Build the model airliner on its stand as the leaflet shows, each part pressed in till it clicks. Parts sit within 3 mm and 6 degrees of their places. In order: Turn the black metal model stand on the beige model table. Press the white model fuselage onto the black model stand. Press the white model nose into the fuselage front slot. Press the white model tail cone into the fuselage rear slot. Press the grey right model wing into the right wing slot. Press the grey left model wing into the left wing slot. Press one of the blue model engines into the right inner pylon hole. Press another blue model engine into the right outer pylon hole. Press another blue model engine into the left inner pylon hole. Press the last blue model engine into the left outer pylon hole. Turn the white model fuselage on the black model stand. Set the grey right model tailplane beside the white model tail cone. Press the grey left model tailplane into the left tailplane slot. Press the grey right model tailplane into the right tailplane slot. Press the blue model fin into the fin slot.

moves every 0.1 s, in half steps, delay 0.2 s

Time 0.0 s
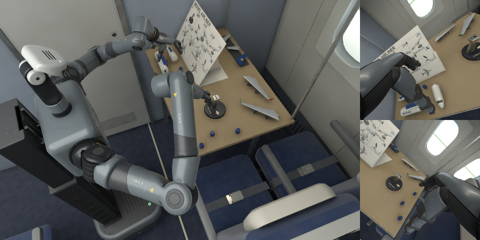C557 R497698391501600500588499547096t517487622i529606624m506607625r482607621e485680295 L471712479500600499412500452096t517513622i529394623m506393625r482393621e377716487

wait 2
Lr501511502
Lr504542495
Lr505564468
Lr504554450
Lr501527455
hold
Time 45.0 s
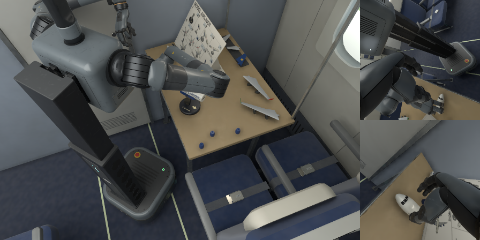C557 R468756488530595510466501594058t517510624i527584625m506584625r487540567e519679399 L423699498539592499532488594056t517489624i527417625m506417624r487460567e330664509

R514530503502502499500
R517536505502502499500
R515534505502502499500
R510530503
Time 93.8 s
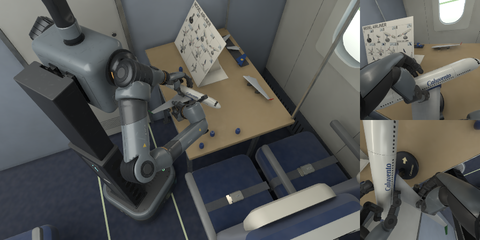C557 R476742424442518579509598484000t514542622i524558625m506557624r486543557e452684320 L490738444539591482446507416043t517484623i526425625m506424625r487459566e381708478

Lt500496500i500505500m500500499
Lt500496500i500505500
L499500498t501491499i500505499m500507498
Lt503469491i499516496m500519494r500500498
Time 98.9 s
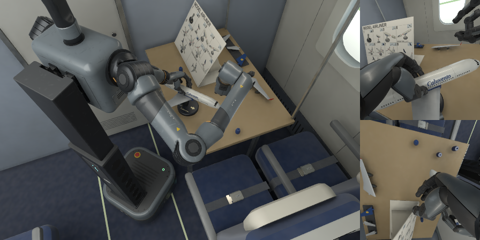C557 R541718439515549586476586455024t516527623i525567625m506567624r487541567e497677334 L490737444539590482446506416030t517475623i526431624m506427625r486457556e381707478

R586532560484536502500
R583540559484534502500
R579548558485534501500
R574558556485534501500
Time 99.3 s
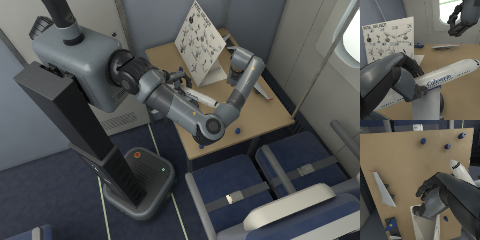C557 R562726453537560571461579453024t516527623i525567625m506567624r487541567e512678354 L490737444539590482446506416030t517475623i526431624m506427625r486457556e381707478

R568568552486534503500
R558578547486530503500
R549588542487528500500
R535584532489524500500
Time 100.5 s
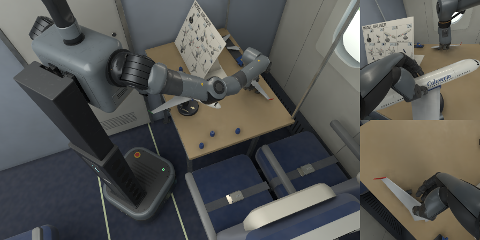C557 R582758467557571540441570460024t516527623i525567625m506567624r487541567e515685396 L490737444539590482446506416030t517475623i526431624m506427625r486457556e381707478

R500502500
hold
R500502500
R500502500
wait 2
R504520505500502500500
R507536508501504502500
R510534511
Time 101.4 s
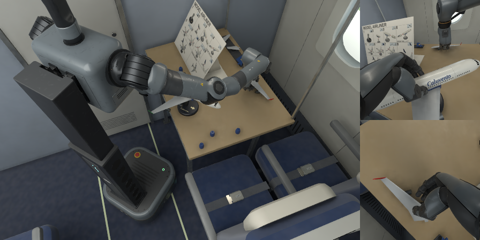C557 R582761467558571540440570460024t516527623i525567625m506567624r487541567e515685397 L490737444539590482446506416030t517475623i526431624m506427625r486457556e381707478

R512524510501502502500
R514514510
R514506510
R516502509
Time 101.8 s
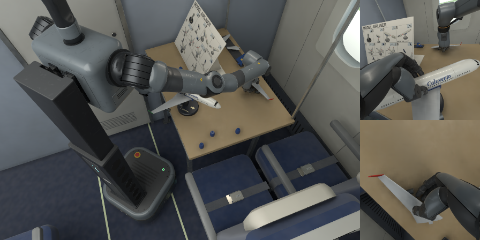C557 R585765469557572539439569462024t516527623i525567625m506567624r487541567e514684405 L490737444539590482446506416030t517475623i526431624m506427625r486457556e381707478

R514502510
R508502505 Lt506449472
hold
R502502499
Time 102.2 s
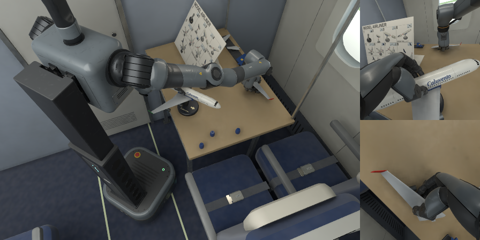C557 R587766471557572539439569462024t516527623i525567625m506567624r487541567e514681412 L490737444539590482446506416030t517475623i526431624m506427625r486457556e381707478

hold
hold
Rt500503500i500496500m500497500
R501500502499502498500t500505500i499494500m500495500
hold
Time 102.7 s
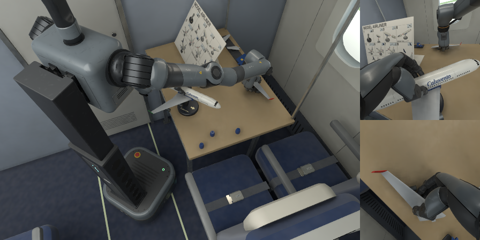C557 R587766471557572539439569462024t516527623i525567625m506567624r487541567e514681412 L490737444539590482446506416030t516475623i526431624m506427625r486457556e381707478

Rt500504500i499493500m500495500
Rt500504500i499494500m500495500
Rt500504500i499493499m500495500
Rt500504500i499493499m500495500
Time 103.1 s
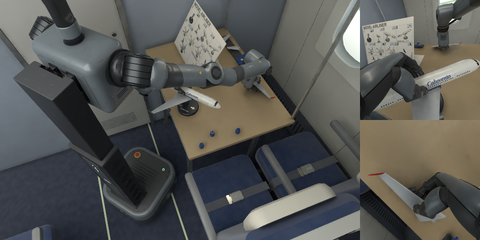C557 R587766471558572539439570462013t517532623i525560625m506562625r487541567e514681412 L490737444539590482446506416030t516475623i526431624m506427625r486457556e381707478

Rt500504500i499494500m500494500
Rt500499500i500499500m500494500
Rt500502499i500498499m500499499
Rt501507498i500496498m500499499r500500499
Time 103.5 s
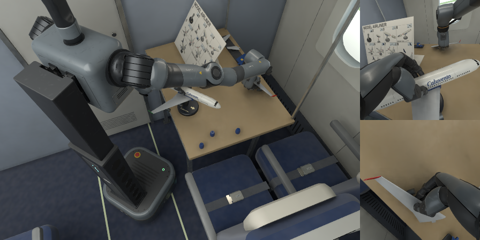C557 R587766471558572539439570462004t516534624i524555626m506556625r487541567e514681412 L490737444539590482446506416030t516475623i526431624m506427625r486457556e381707478

Rt501512497i500495498m500499498r500500497
Rt501512497i500494498m500497498
Ri499493498m500496498r500500497
R502492499i499492497r500500497
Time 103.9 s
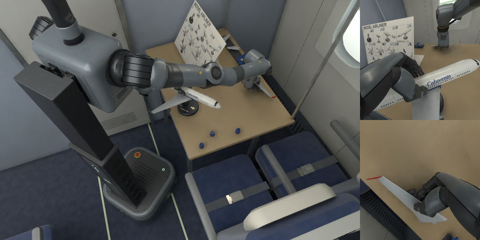C557 R587766471558572539439570462002t517536623i524554625m506555625r487541565e514681412 L490737444539590482446506416030t516475623i526431624m506427625r486457556e381707478

R502482499r500500497
R500472500r500500497
R500464500
R500462500i500495498r500500497
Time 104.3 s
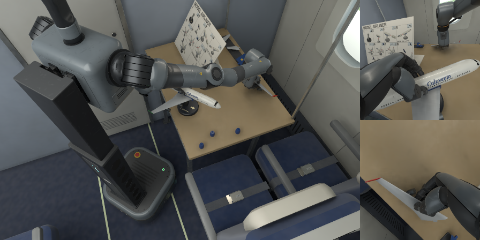C557 R587762471558571539439570462002t516536624i524553625m506555624r487541561e515681408 L490737444539590482446506416030t516475623i526431624m506427625r486457556e381707478

R501466502
R500482500e502504493
Rt502511497r500501498
hold
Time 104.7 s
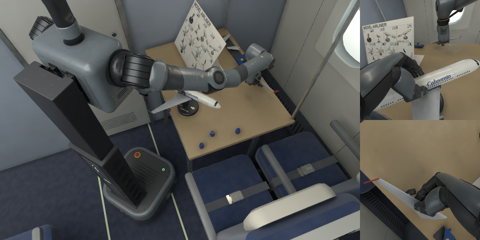C557 R587755471558572539439570462002t516536624i524553625m506555624r487541558e516681404 L490737444539590482446506416030t516475623i526431624m506427625r486457556e381707478

R503500501
Ri499494498r500501499
hold
hold
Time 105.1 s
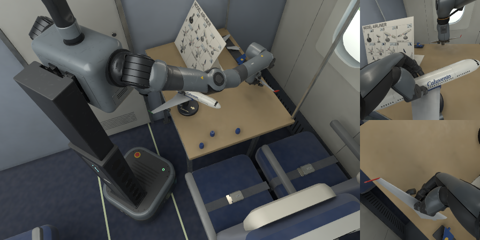C557 R587755471558572539439570462002t516536624i524554625m506555624r487542557e516682405 L490737444539590482446506416030t516475623i526431624m506427625r486457556e381707478

R503500501
hold
hold
hold
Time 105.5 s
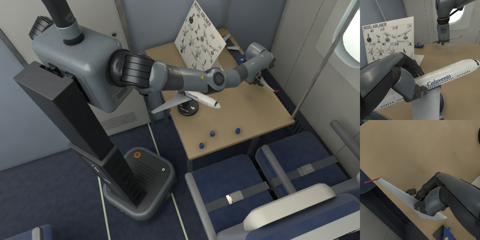C557 R587755471558572539439570462002t516536624i524554625m506555624r486542556e516681405 L490737444539590482446506416030t516475623i526431624m506427625r486457556e381707478

R499480485503490501500t504524490i499487494m500490495r500500502
R495456470505480502500t507541476i498477488m500481489
R488434455510470503500t511551462i498470482m500475483r500500501
R477418455512462504500m500475483
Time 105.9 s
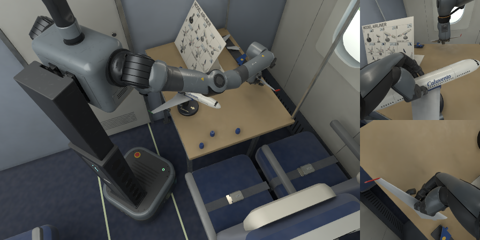C557 R586751468555571544442570459000t516537623i524553625m506555624r487542558e517682398 L490737444539590481446506416030t516475623i526431624m506427625r486457556e381707478

R468410459514456503500t512550463i498469482m500474483r500500499
R462408465514452503500e499486411
R455408472514450503500 Li498528489m500534482
R451410477517448505500
